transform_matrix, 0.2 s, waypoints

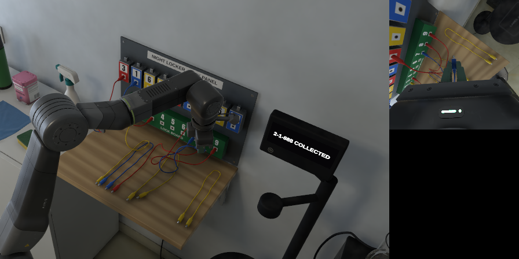R 437 -461 1058, 23 -5 -97, -95 -25 -21, 10. Base. Camera -433 -445 1858, 76 1 -65, 12 -99 12
matrix: 0.229 -0.946 0.229 0.437 -0.968 -0.245 -0.046 -0.461 0.100 -0.212 -0.972 1.058; gripper: 0.010
base: 0.000 0.000 0.000

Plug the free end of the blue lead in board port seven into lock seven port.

matrix: 0.544 -0.764 0.346 0.458 -0.782 -0.612 -0.121 -0.489 0.304 -0.204 -0.930 1.071; gripper: 0.000
